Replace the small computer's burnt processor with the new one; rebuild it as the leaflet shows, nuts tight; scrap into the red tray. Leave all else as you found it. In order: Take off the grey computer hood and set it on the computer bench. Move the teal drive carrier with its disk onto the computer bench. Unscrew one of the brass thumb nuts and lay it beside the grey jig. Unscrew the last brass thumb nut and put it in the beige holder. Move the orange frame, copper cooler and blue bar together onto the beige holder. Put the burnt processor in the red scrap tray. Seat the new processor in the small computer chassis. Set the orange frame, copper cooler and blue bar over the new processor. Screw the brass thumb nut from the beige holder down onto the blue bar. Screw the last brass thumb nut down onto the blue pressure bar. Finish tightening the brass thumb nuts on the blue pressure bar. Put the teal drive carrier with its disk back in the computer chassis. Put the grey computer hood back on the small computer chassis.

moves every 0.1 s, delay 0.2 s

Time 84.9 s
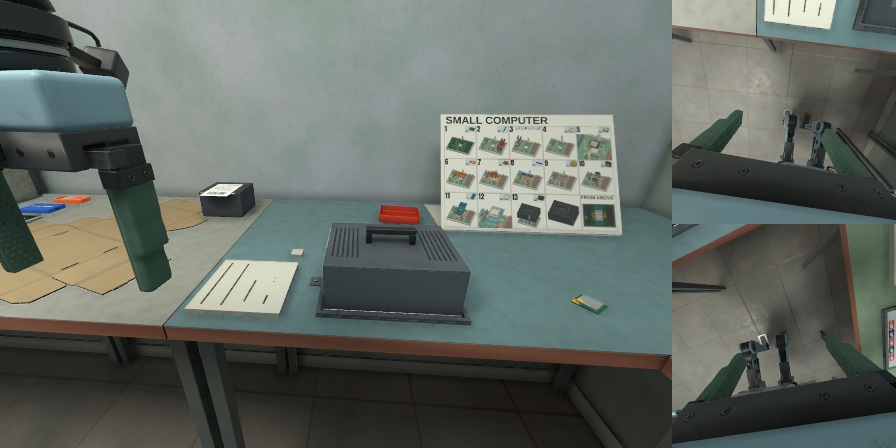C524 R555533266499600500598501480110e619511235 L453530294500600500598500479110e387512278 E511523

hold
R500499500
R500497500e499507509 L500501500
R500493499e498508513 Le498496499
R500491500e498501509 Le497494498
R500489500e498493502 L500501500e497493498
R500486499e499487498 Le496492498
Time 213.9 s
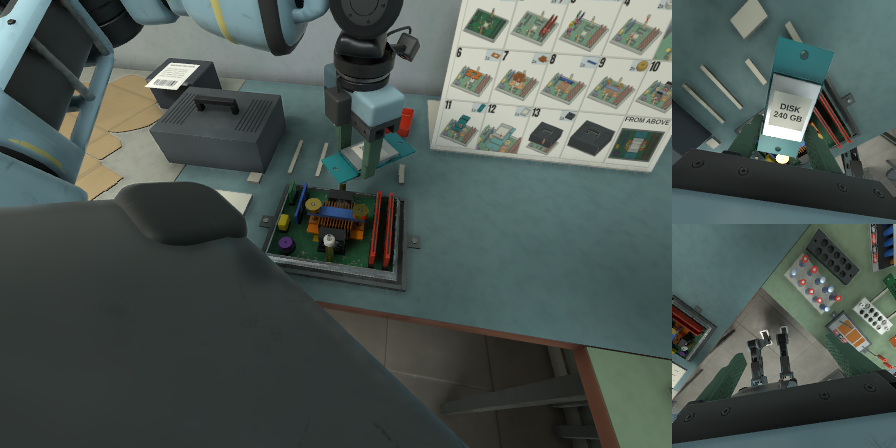C554 R575523243500600501573501431110e610506183 L507575332500600501556501417057e431522343 E543554

L489500470500467500500
L490501472500470500500
L491502476500474500500
L493505483500481500500
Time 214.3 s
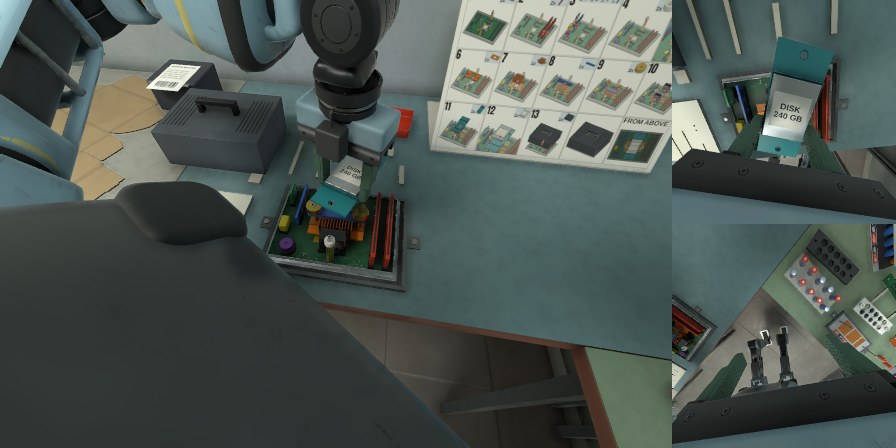C554 R575524243500600501573501431110e610506183 L502576319500600500589500455057e429520343 E543554

L497508492500490500500
L499508497
L500504499
L500501500
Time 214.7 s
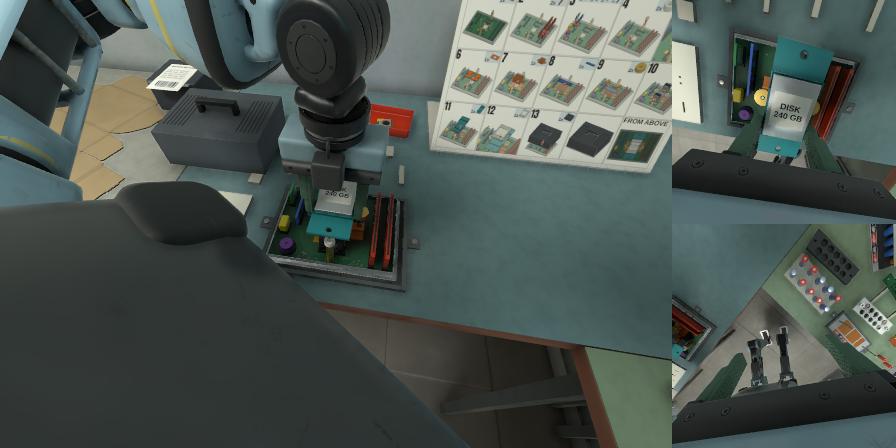C554 R575524243500600501573501431110e610506183 L499578311500600500598500482057e429520343 E543554

hold
hold
L500502501500499500500
L500505502500498500500
L500507501
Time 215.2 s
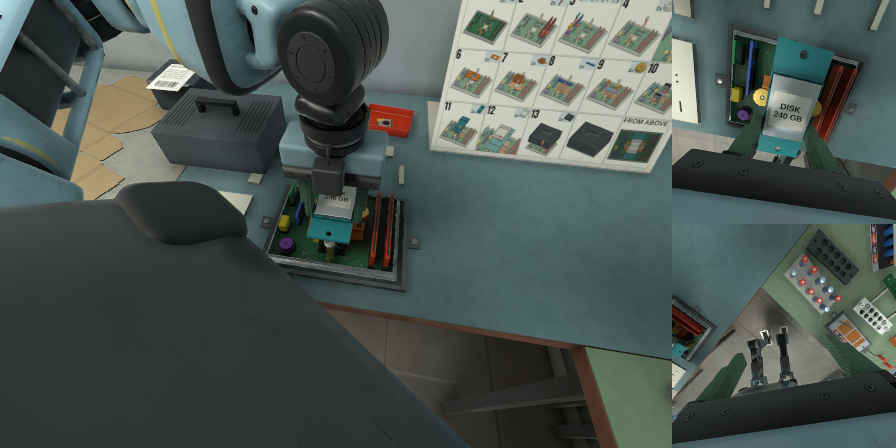C554 R575524243500600501573501431110e610506183 L499579311500600500598500482057e429521343 E543554

L500507500
L500507500
L500506500e500499500
hold
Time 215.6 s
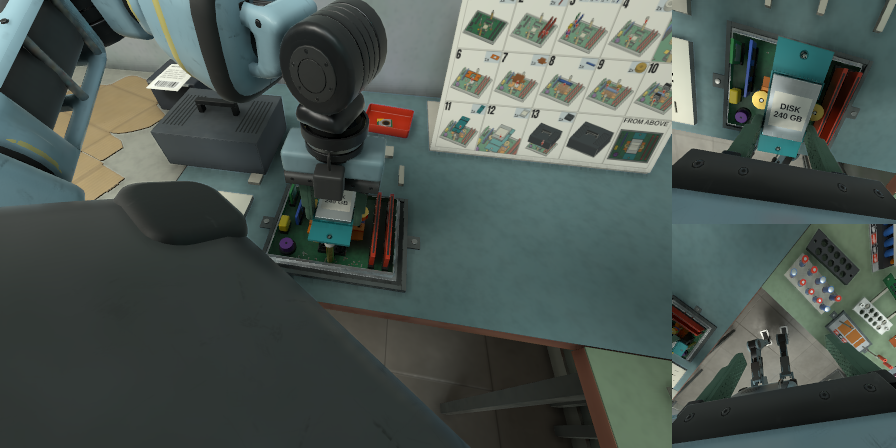C554 R575524243500600501573501431110e610506183 L499582311500600500599500484057e429522343 E543554

L500502500
hold
hold
L500502500501500500512
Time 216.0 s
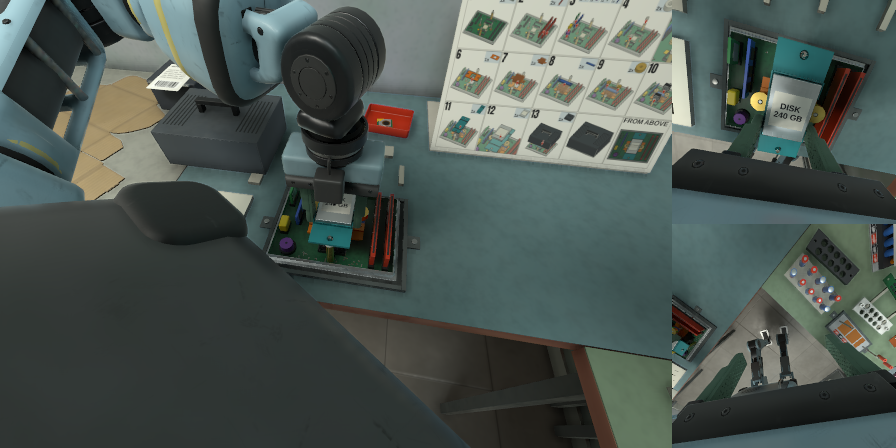C554 R575524243500600501573501431110e610506184 L499583312500600500599500483057e429522343 E543554

hold
hold
hold
L499499500
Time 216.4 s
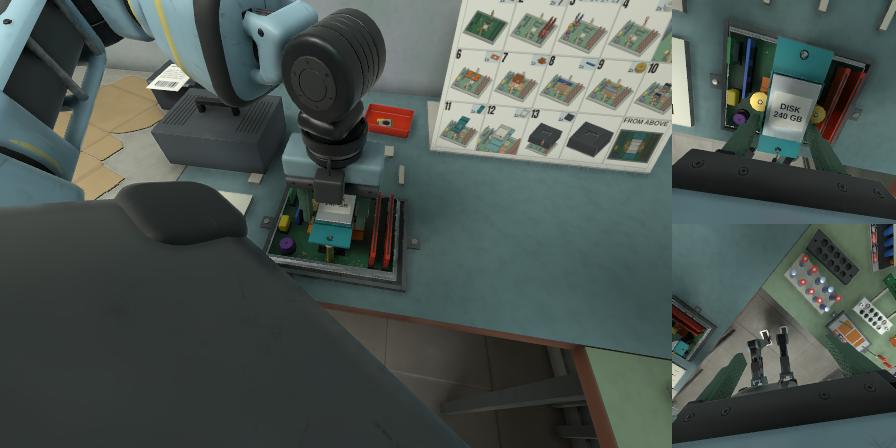C554 R575524243500600501573501431110e610506183 L499584312500600500599500483066e429522343 E543554

L500494500
L500488501
L499479502500501500500
L495472506500504500495
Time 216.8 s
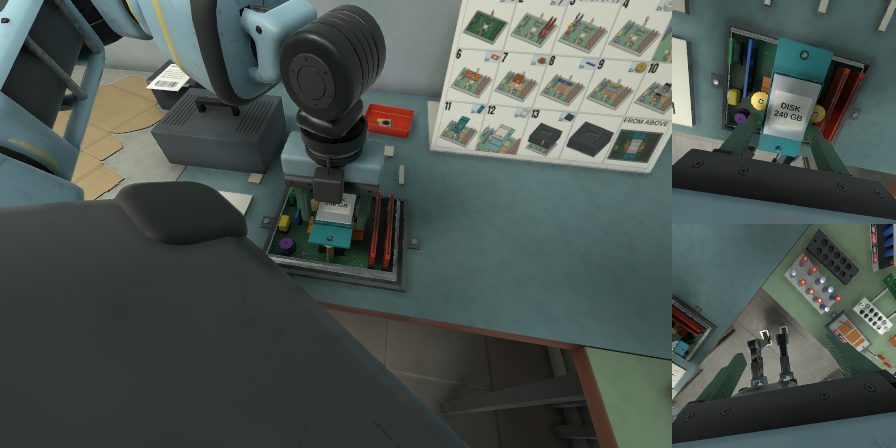C554 R575524243500600501573501431110e610506183 L499582312500600500599500483069e429522343 E543554

L486471516500511500500
L476476527499518500495
L469487534499523500495
L466496537500526500495e459516488
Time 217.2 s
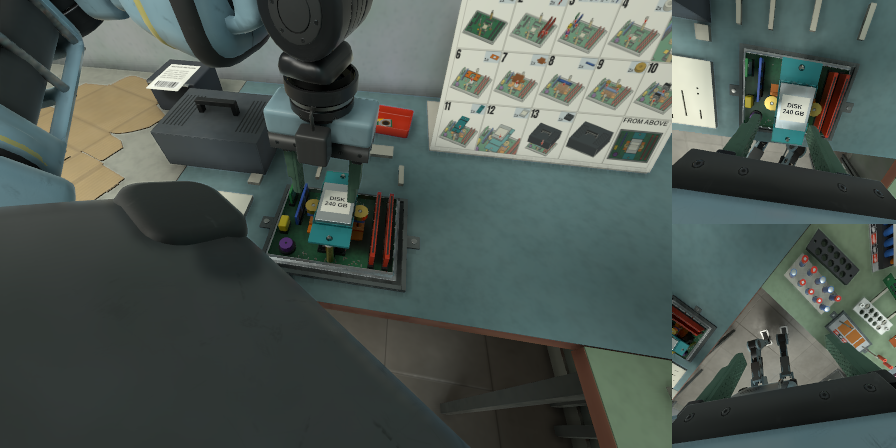C554 R575524243499600501573501431110e610506184 L495571317500600500596500472062e423520342 E543554

L466500539500527501495e463515487
L467501539500528501495
L466501539500528500495
L466501538500527500495
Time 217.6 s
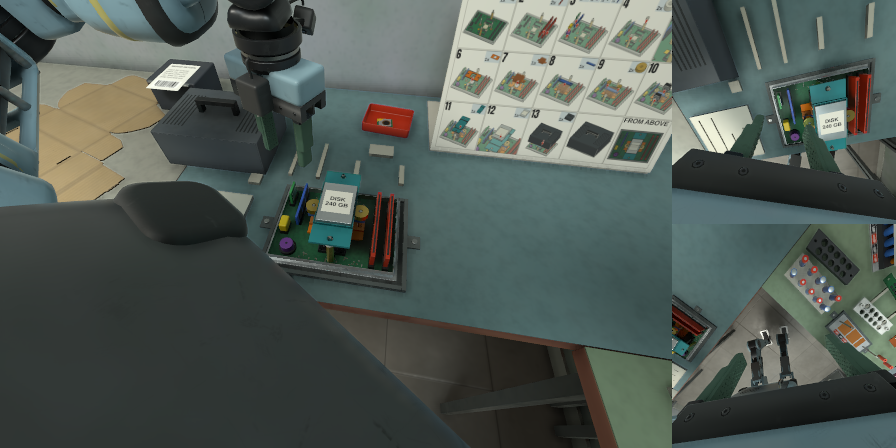C554 R575524243499600501573501431110e610506183 L480568333500600500578500438052e406526337 E543554

L466500538501527500495
L466500539501528500495
L466500539500528500500
L466500539500527501500
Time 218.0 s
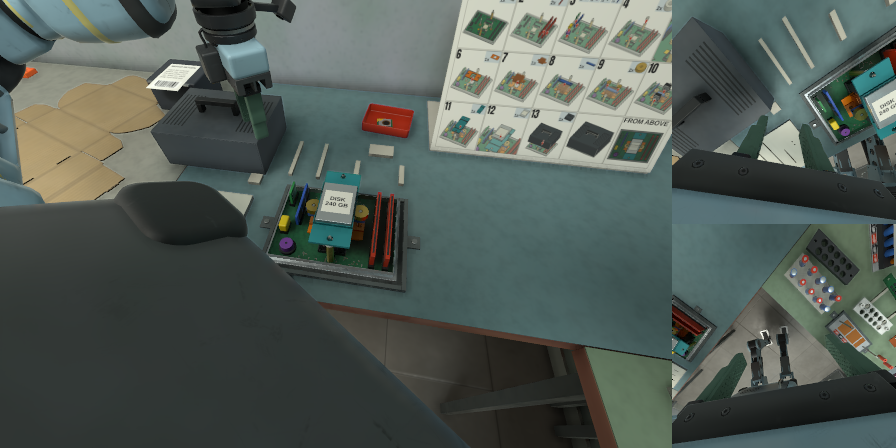C554 R575524243500600501573501431110e610506183 L466569350501600500547499412042e394533331 E543554

L467501538501527501500
L469500537501526500500
L472500532501523500500
L478501525500518500500
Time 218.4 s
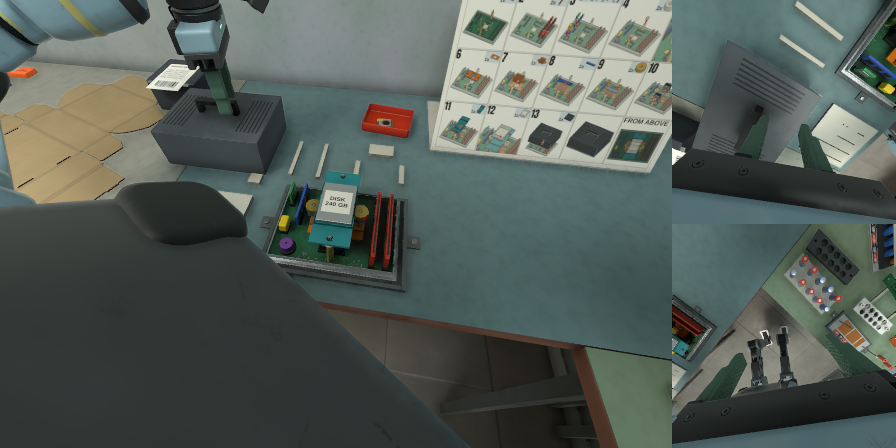C554 R575524243500600501573501431110e610506183 L451569367500600499508499400042e389536327 E543554

L487503517500512500500
L494504509501506501500
L498503503501502501500
hold
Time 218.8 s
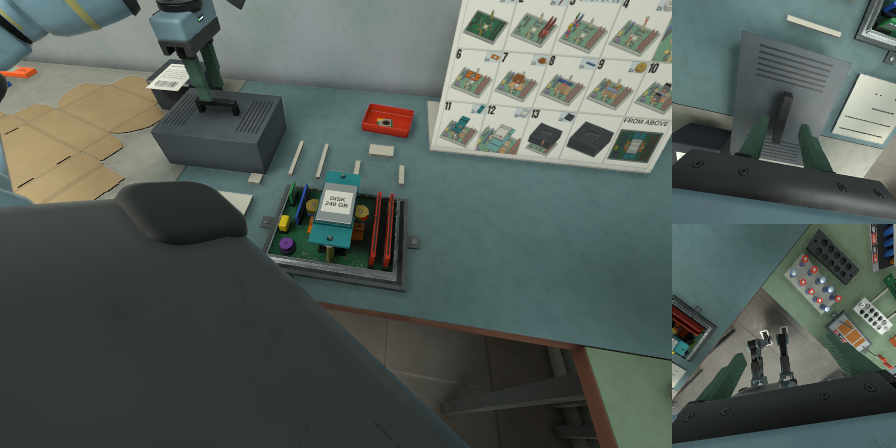C554 R575524243500600501573501431110e610506183 L442569377500600499484499401042e388537326 E543554

hold
hold
L501503501
L501507501500501500500
L501513501
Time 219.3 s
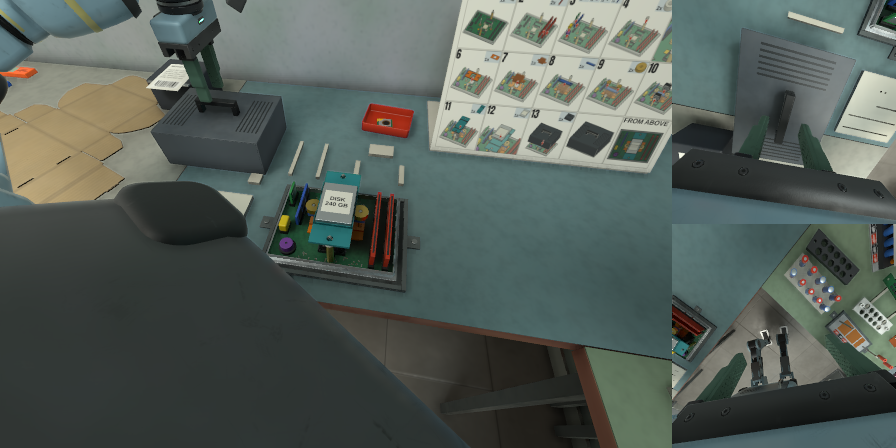C554 R575524243500600501573501431110e610506183 L442570377500600500484500401042e388537326 E543554

L500516500
L500514500
L500509500
L500504500
